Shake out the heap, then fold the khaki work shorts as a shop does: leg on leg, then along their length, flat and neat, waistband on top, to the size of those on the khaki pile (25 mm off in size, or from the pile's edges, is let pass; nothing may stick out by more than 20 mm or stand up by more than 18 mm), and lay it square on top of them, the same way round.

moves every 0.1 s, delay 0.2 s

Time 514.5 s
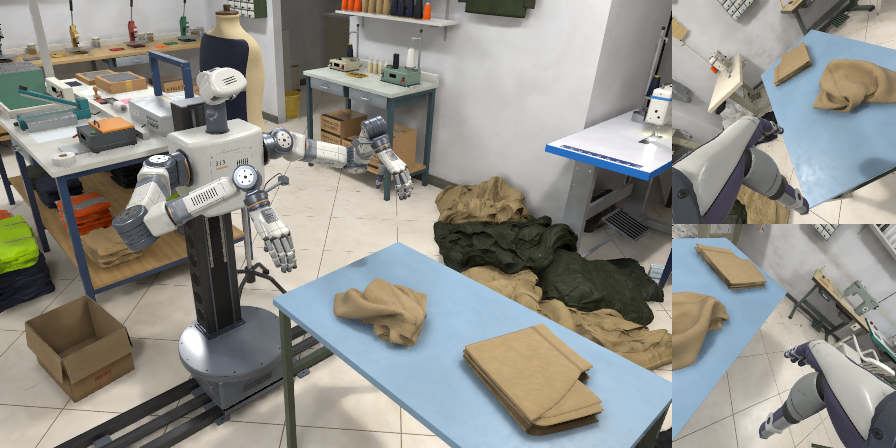C527 R462682561500600500565500424096t515488623i521606624m504606625r487607622l472604602e369664566 L546685675500600500435500576096t515512623i521394624m504394625r487393622l472396602e519688757

hold
Re496491499
Re493480500
Re491470500
Re491466501
Re491467502
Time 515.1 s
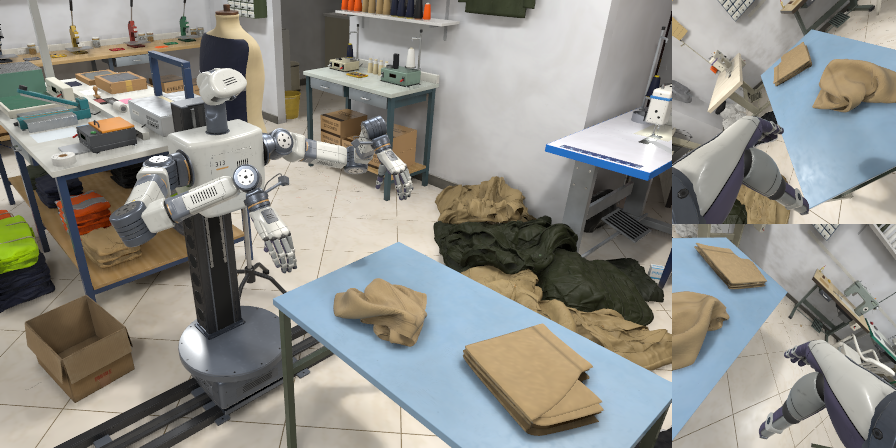C527 R462682561500600500565500424096t515488623i521606624m504606625r487607622l472604602e367660566 L546685675500600500435500576096t515512623i521394624m504394625r488393622l472396602e519688757

Re491467503
Re493466505
Re494467506
Re496465508
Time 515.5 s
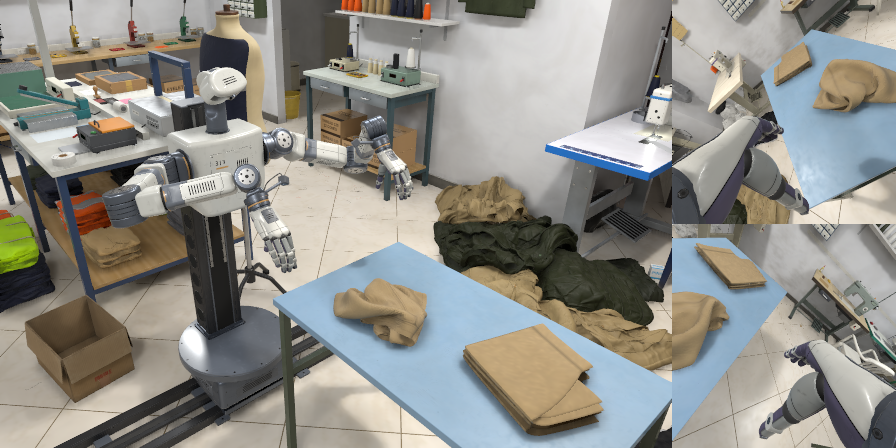C527 R462683561500600500565500424096t515488623i521606624m504606625r487607622l472604602e364648566 L546685675500600500435500576096t515512623i521394624m504394625r488393622l472396602e519688757

Re498466509
R500500500t500508501i500493501m500492500r500492500l500494503e498470509
R502502500500498498500t500512501i500488501m500488500r500488500l500491505e498485505
R504506501499496497500t500513501i500486501m500488500r500488500e497498501
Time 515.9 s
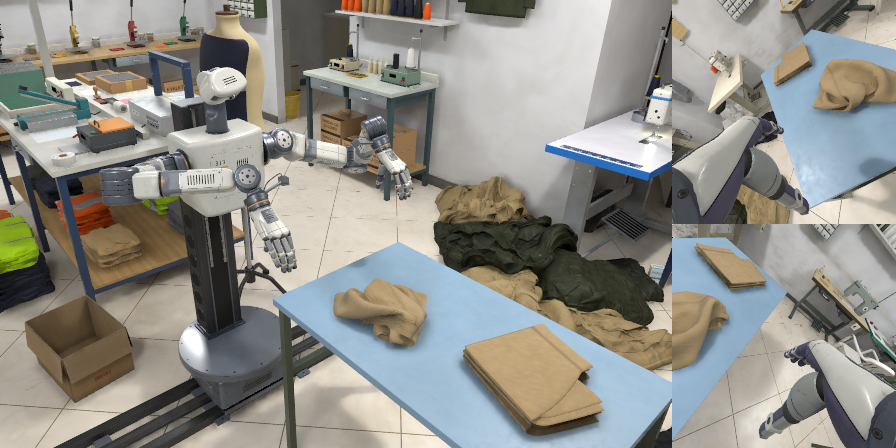C527 R462683561500600500565500424096t515488623i521605624m504606625r487606622l472604602e362635569 L546685675500600500435500576096t515512623i521394624m504394625r488393622l472396602e519688757

R506510500499493495500t500512500i500489500m500488500r500488500l501494503e495507498
R507512500498491494500t500512500i500489500m500488500r500488500l501492503
R509515500498489492500t500512500i500489500m500488500r500488500l500490502
R510518502498487491500t500511500i500489500m500488500r500489500l500489501
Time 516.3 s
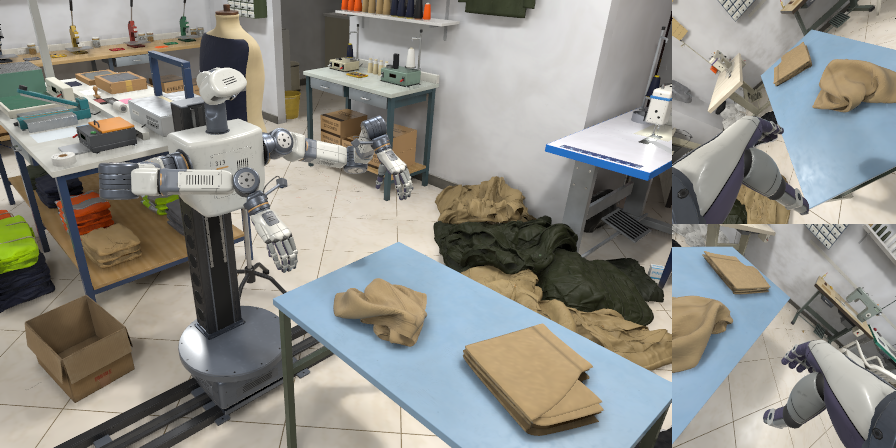C527 R464685561504600499569496428071t515504624i521589626m504590625r488590622l472594607e361632570 L546685675500600500435500576096t515512623i521394624m504394625r488393622l472396602e519688757

R511519501498486491500t500506500i500498500m500499500r500495500l500493500
R511519500498486491500t500499500i500498500m500499500r500499500
R512519500498486490500t500500499i500498500m500499500r500498500l500496500
R512520500498486490500t501513498i500490499m500493499l500497500
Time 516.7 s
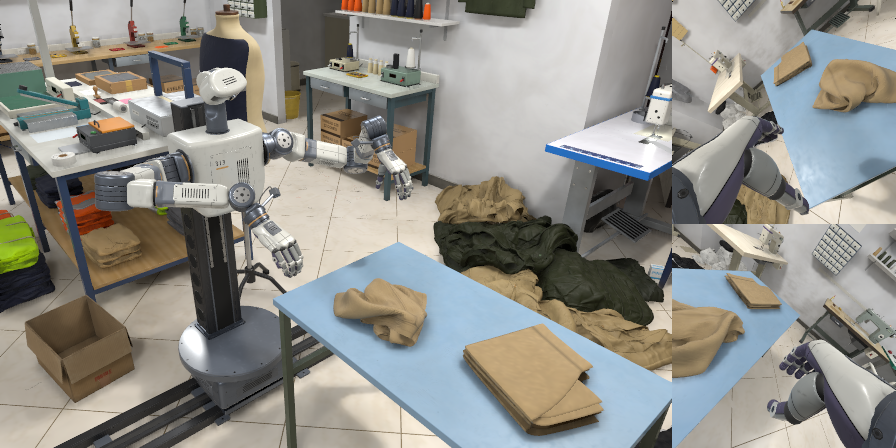C527 R467690561514599498578488439049t515515624i521578626m504579625r488579622l473582609e358638568 L546685675500600500435500576096t515512623i521394624m504394625r487393622l472396602e519688757

R511520500497486490500t500501500i500499500m500499500
R511519501497487490500t501512499i500493499m500496499
R511519500498487490500t499496501i500503500m500500501
R512519500498487490500m500499500
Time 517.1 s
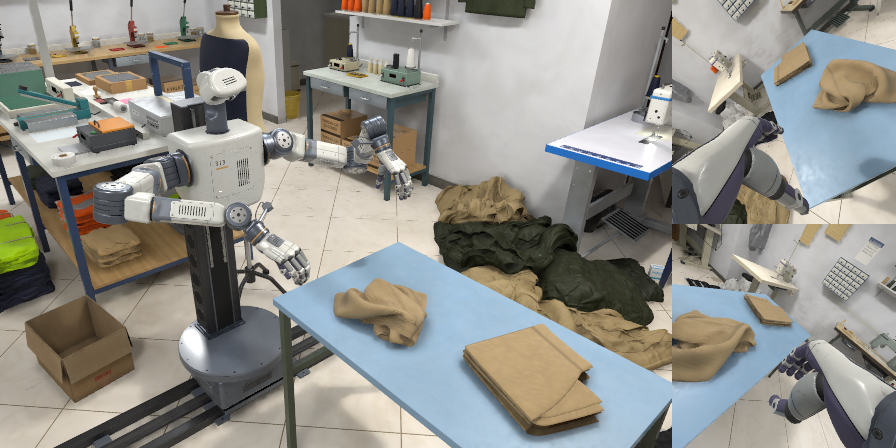C527 R473699561528596499586474457041t515520624i521574625m504577625r488577622l473579609e356646567 L546685675500600500435500576096t515512623i521394624m504394625r487393622l472396602e519688757

R512520500498486491500
R512520501498486491500
R512520501498486491500e516494500
R512520500498486490500e525476503
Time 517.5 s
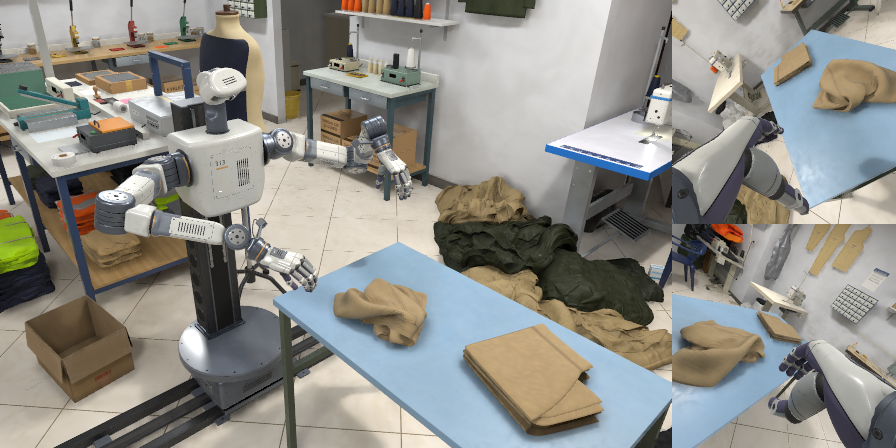C527 R477705562538592502589464471043t515519624i521576625m504576625r488577622l473579609e356652566 L546685675500600500435500576096t515512623i521394624m504394625r487393622l472396602e519688757

R512518498497487490500e534470505
R511518499498487490500e533485504
R512518499498487490500e527504502
R512520500498486490500e521519500
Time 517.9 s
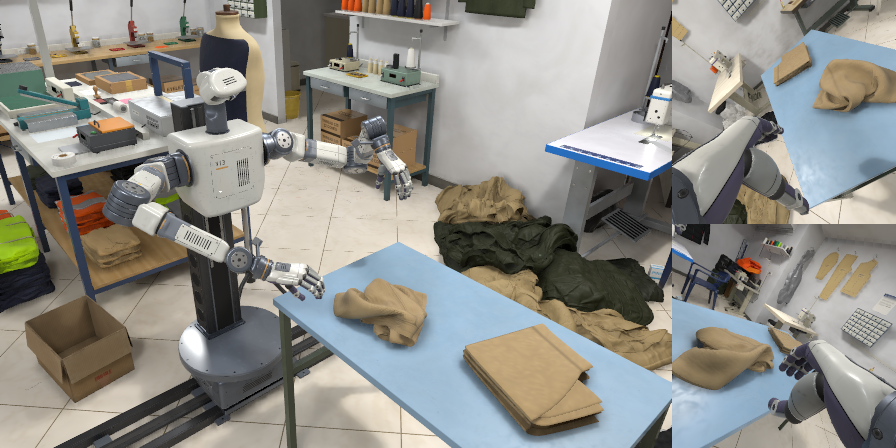C527 R483713562550586508587451491043t515518624i521576625m504576625r488577622l473579609e365646567 L546686675500600500435500576096t515512623i521394624m504394625r488393622l472396602e519688757

R512521500498486491500e521529499
R513520500498486491500e518533500
R512520500498486491500
R512519500498487491500
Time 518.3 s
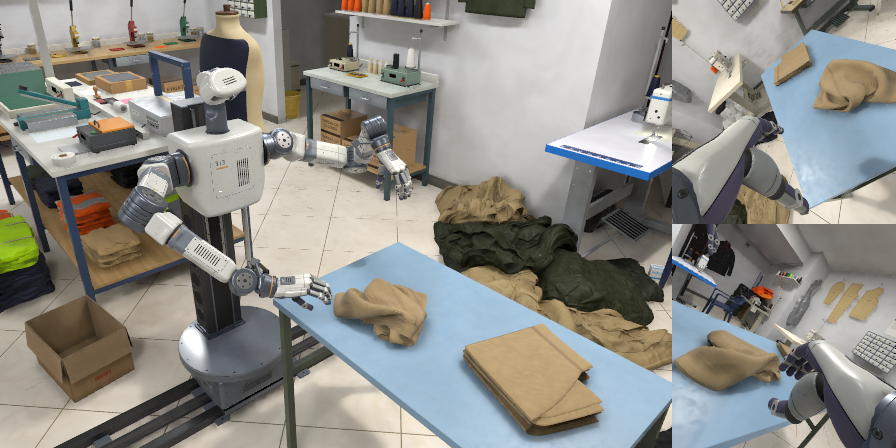C527 R488720562558580515580440507043t515518624i521576625m504576625r488577622l473579609e374651567 L546685675500600500435500576096t515512623i521394624m504394625r488393622l472396602e519688757

R510517499498488492500
R509514500498490493500
R507510500498493494500
R505507500499495496500
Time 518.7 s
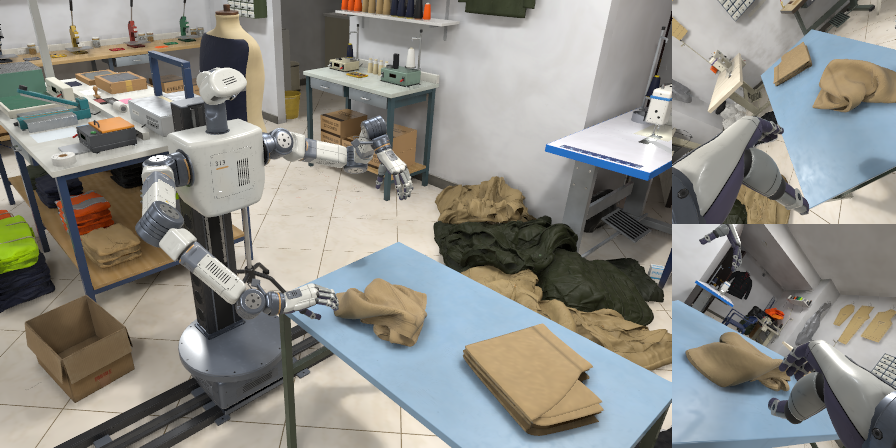C527 R492727562563574524570432522043t515518624i521576625m504576625r488577622l473579609e383662569 L546685675500600500435500576096t515512623i521394624m504394625r487393622l472396602e519688757

hold
hold
hold
R502502501t500503500i500498500m500498500r500497500l500497500
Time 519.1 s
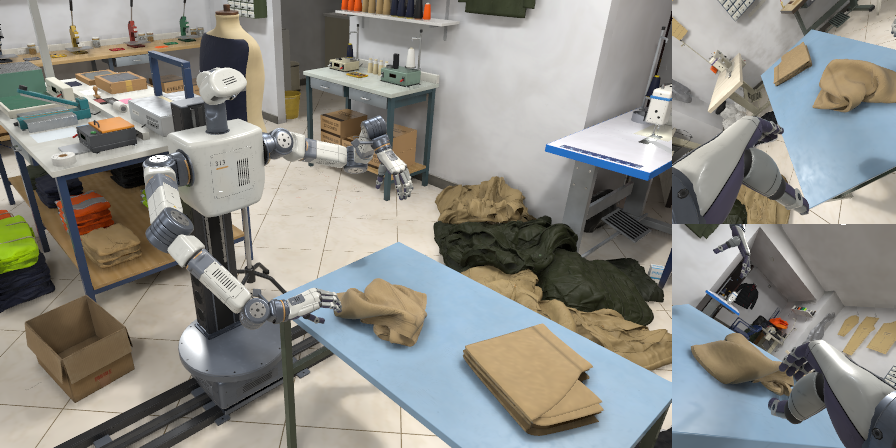C527 R494729562565571527566430527043t515518624i521576625m504576625r488577622l473579609e388668571 L546685675500600500435500576096t515512623i521394624m504394625r488393622l472396602e519688757

R505505502500500499500t500505500i500490500m500495500r500495500l500495500
R509509504501500498500t500505500i500496500r500495500l500495500
R512511505t500505500i500495500m500495500r500495500l500495500
R515513505501500498500t500504500i500497500m500495500r500495500l500495500
R517515506501500497500t500504500r500495500l500495500
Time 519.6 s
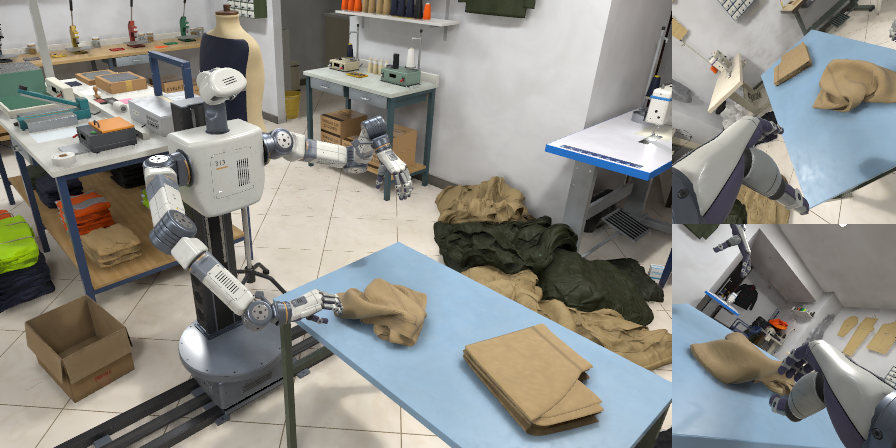C527 R495731563566570527565429527034t515522624i521569625m504572625r488573622l473575609e390670572 L546685675500600500435500576096t515512623i521394624m504394625r488393622l472396602e519688757

R518517507501500497500t500504499m500499500
R518517507501501497500t501513496i500494498m500497499
R517515506501501497500t500504499i500498500m500499500
R514513505t501508498i500495499m500497499
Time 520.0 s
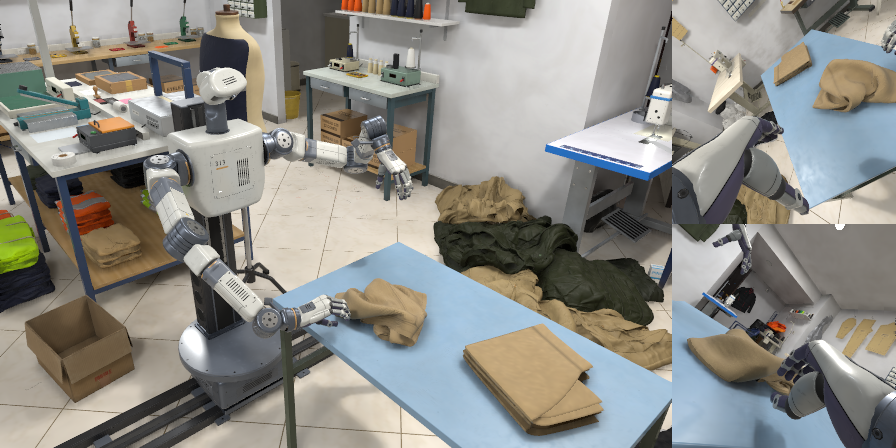C527 R502737566568567528562426526025t515527624i521566625m504568625r488567622l473569609e397678576 L546685675500600500435500576096t515512623i521394624m504394625r487393622l472396602e519688757

R511510504501500498500t501510497i500494498m500497499
R508507503t499494502i500503501m500501501
R504504502m500502501
Rt499489503
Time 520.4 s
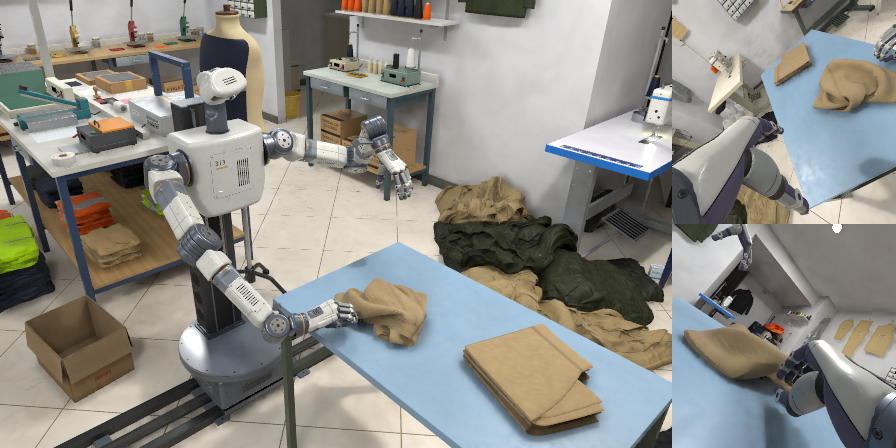C527 R508742568570565529560424525008t516539621i521559623m504564624r488567622l473569609e403686582 L546685675500600500435500576096t515512623i521394624m504394625r488393622l472396602e519688757

hold
R500500500
hold
R501501500t500503500i500498500r500497500l500497500
R503501501500501500500t501512497i500493498m500497499
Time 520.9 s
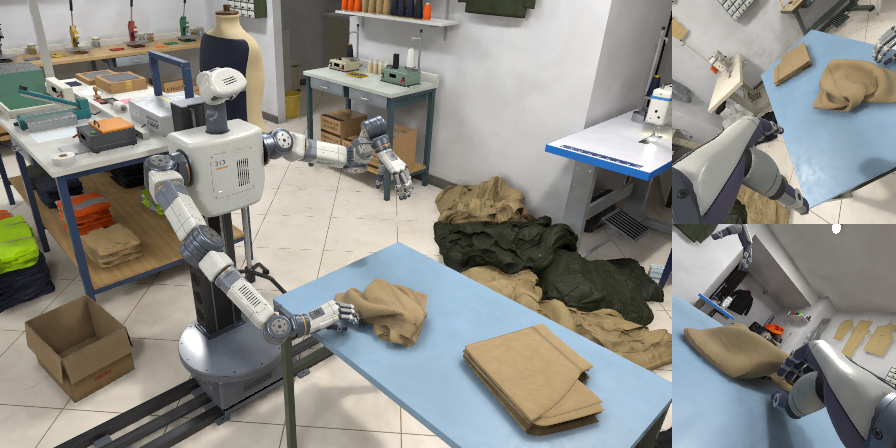C527 R508742568571565529560424524024t515528624i521566626m504567625r488567622l473569609e405688584 L546685675500600500435500576096t515512623i521394624m504394625r488393622l472396602e519688757

R506502502500502500500t500504499i500497499m500499500l500497500
R508502503500503500500t501512496i500493498m500496499
R510502504500504500500t500498500i500501500m500500501
R512502505500505500500t501507498i500496499m500498499
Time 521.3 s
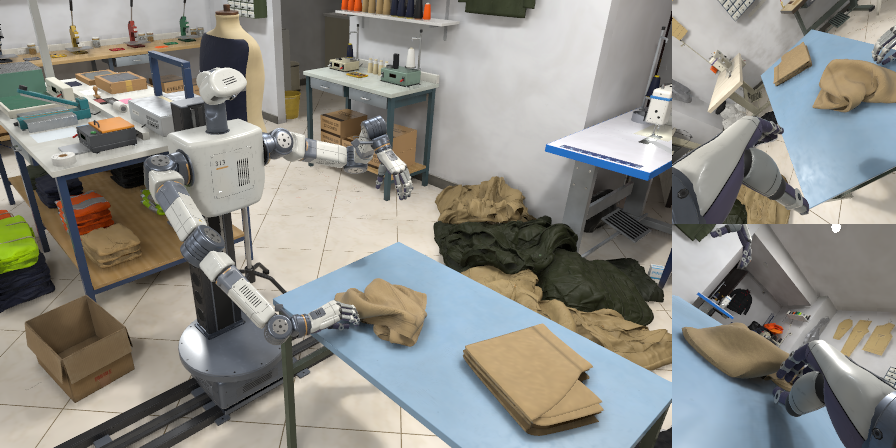C527 R509742568571565529560424524015t515534623i521562625m504565625r488564622l472566609e405688584 L546685675500600500435500576096t515512623i521394624m504394625r487393622l472396602e519688757

R513502506500505500500t501513496i499493498m500496499
R514502507500505500500t500497502i500502501m500499500
R514502507500505500500t500500501i500500501m500498500
R514501507500504500500t499487504i501506502m500502501
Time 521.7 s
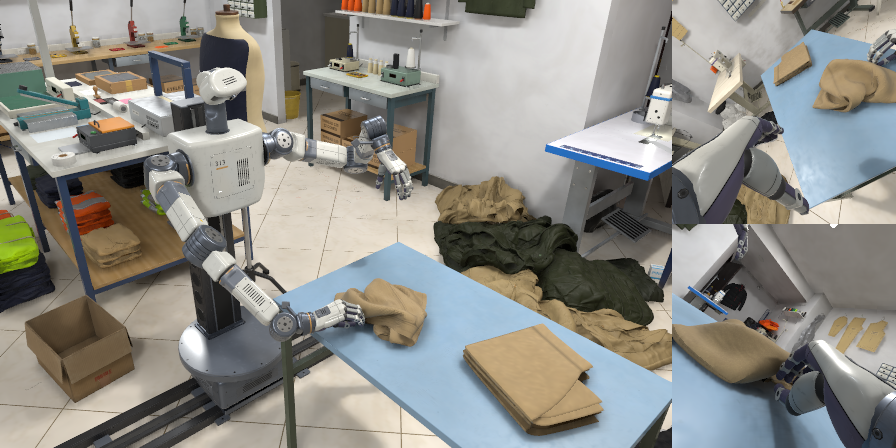C527 R513743570572565525561424521008t516539621i521559624m504563624r488564622l472565609e406689585 L546685675500600500435500576096t515512623i521394624m504394625r487393622l472396602e519688757

R514500506500503500500m500501501
R515500507500502500500
R514500506500502500500
R512500507500502500500
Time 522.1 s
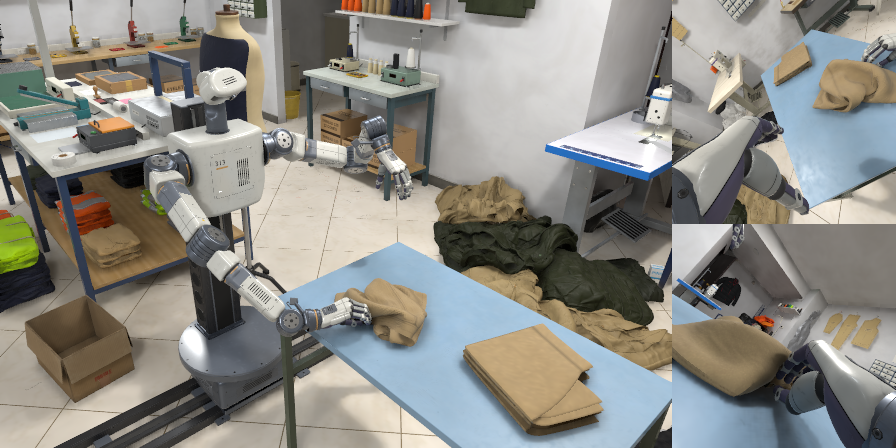C527 R519744572574565520562424517013t515534624i521561625m504562625r488564622l472565609e408689587 L546685675500600500435500576096t515512623i521394624m504394625r488393622l472396602e519688757

R509500504499502500500
R507501504
R505501502500501500500
Rt500499500
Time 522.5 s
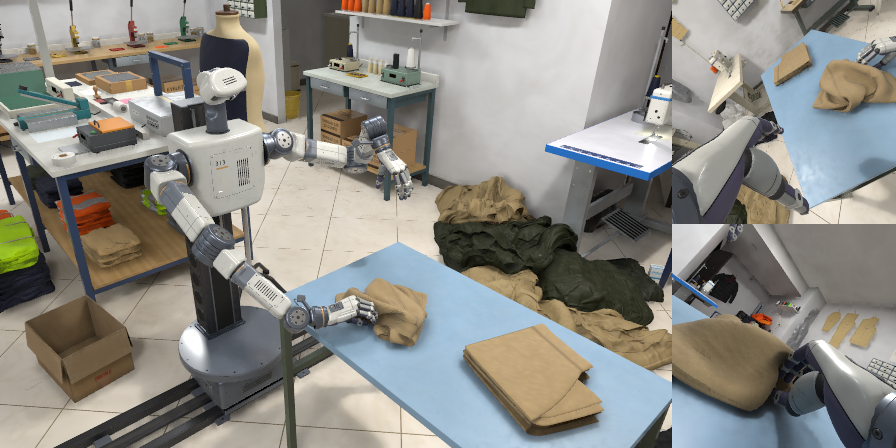C527 R524744575574565518563424515016t515531624i521562625m504563625r488564622l472565609e412690590 L546685675500600500435500576096t515512623i521394624m504394625r487393622l472396602e519688757

Ri499501500
hold
hold
R500500501t500498501
hold
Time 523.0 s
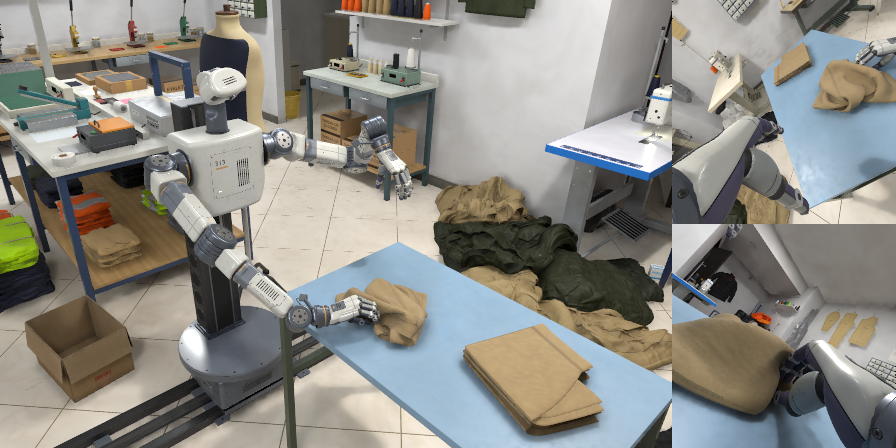C527 R525744575574565518563424515016t515532624i521562625m504563625r488564622l472565609e413691591 L546685675500600500435500576096t515512623i521394624m504394625r487393622l472396602e519688757

R500500500i501500500
hold
Rt500497500
hold
Rt500502500i500497500m500496500r500496500l500497500
R502500500t500503500i500496500m500495500r500495500l500495500
R504500501t500504500i500496500m500495500r500495500l500495500
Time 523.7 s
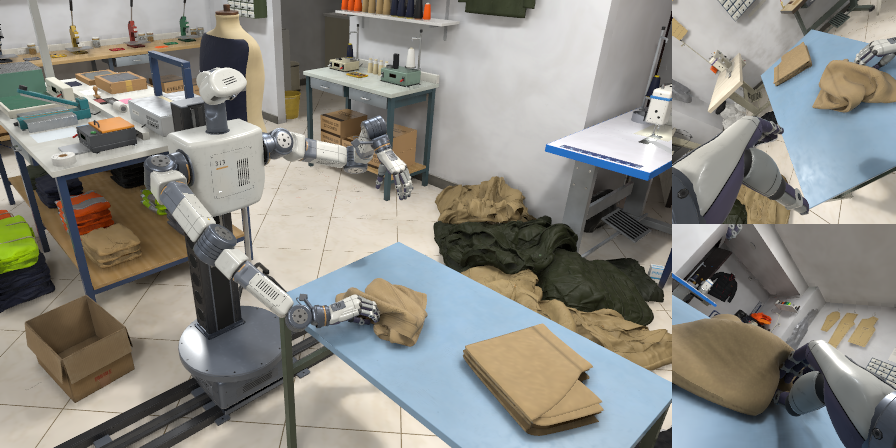C527 R525744575574565518563424515017t515531624i521562625m504563625r488564622l472565609e412691591 L546685675500600500435500576096t515512623i521394624m504394625r487393622l472396602e519688757

Rt500504500i500496500m500495500r500495500l500495500
Rt500504500i500496500m500495500r500495500l500495500
Rt500504500i500496500m500495500r500495500l500495500
Rt500504500i500496500m500494500r500494500l500495500
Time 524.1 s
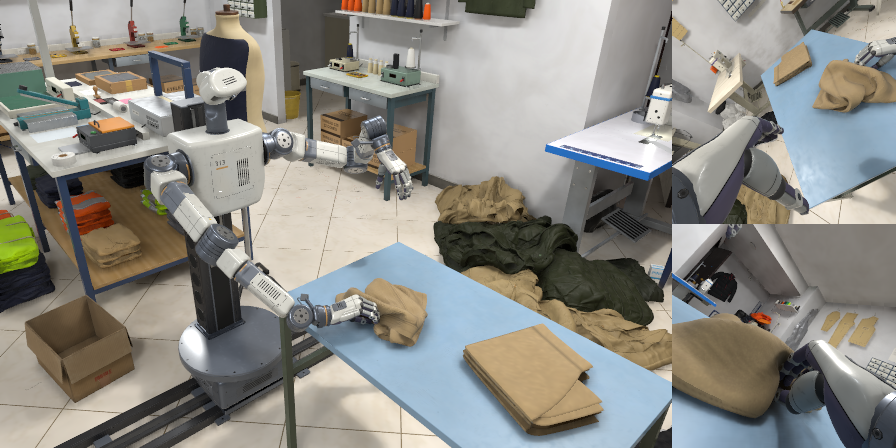C527 R526744576574565518563424515008t515535624i521558625m504557626r488558622l472560609e413691592 L546685675500600500435500576096t515512623i521394624m504394625r488393622l472396602e519688757

Rt500504500i500495500m500494500r500494500l500495500
R501500500t500504500i500495500m500494500r500494500l500495500
Rt500505500i500495499l500495500
Rt500506500i500495499
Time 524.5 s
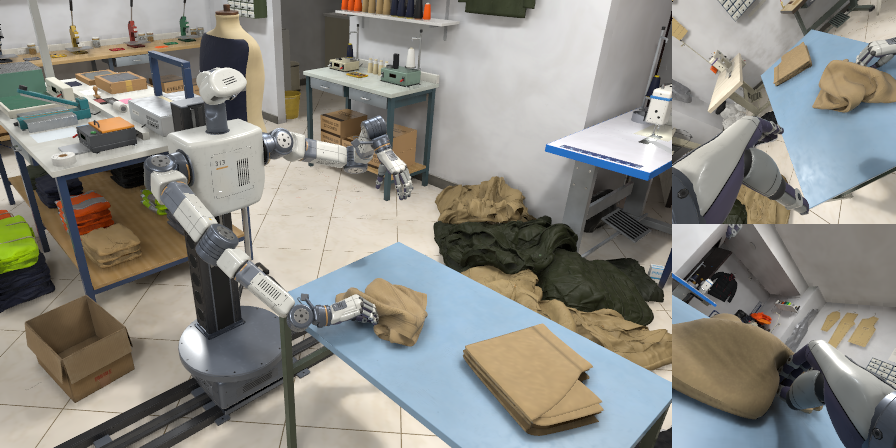C527 R526744575574565518563424515000t515539624i521553626m504550626r488551622l472553609e413691592 L546685675500600500435500576096t515512623i521394624m504394625r488393622l472396602e519688757

Rt500506500m500499499
Rt500508498i499498499m500498498
Rt502519492i498490496m501494497
Rt504533485i497482492m501491495
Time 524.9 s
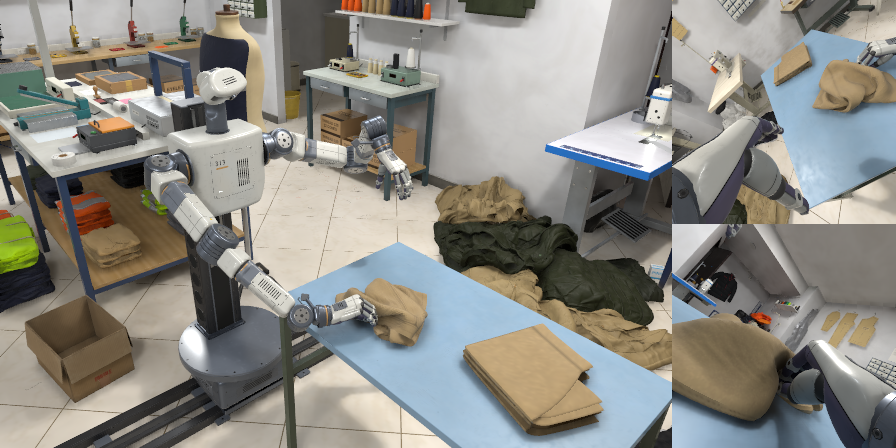C527 R526744575574565518563424515000t515541626i522551626m504548626r488547622l472549609e414691593 L546685675500600500435500576096t515512623i521394624m504394625r487393622l472396602e519688757

Rt505538481i497478490m501489494
hold
hold
hold
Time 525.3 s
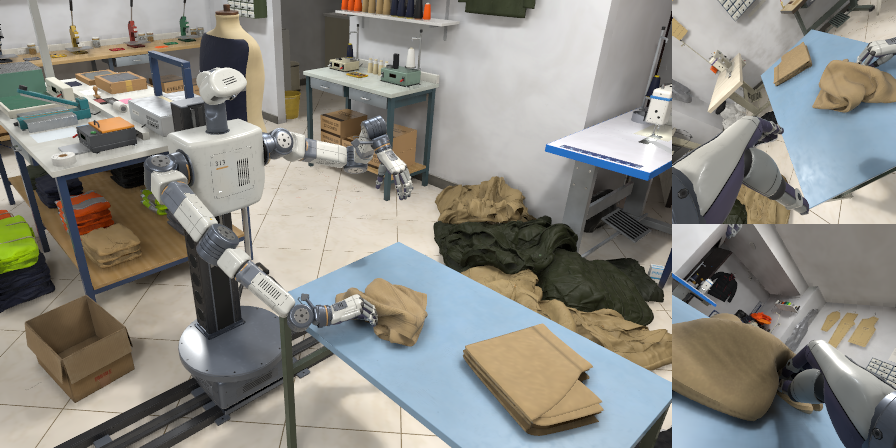C527 R526744575574565518563424515000t514547624i522551626m504547626r488547622l472549609e414691593 L546685675500600500435500576096t515512623i521394624m504394625r488393622l472396602e519688757

hold
R498499499
R496497499
R494495497
R492493497
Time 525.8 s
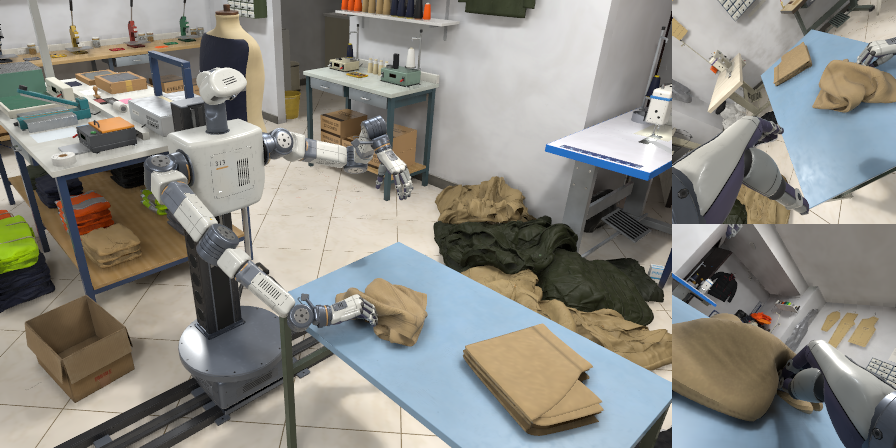C527 R526744576574565518563424515000t515547624i523550626m506548626r488547622l472549609e414691592 L546685675500600500435500576096t515512623i521394624m504394625r487393622l472396602e519688757

R489491495
R488489495
R486490495
R487490495
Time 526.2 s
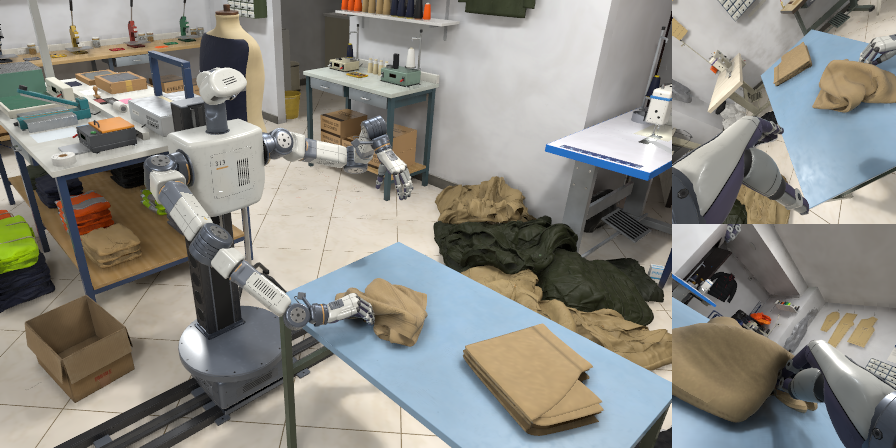C527 R523741574574565518563424515000t515547624i523550626m506548626r488547622l472549609e409688587 L546685675500600500435500576096t515512623i521394624m504394625r488393622l472396602e519688757

R488491495
R490492496
R493493498
R494495498
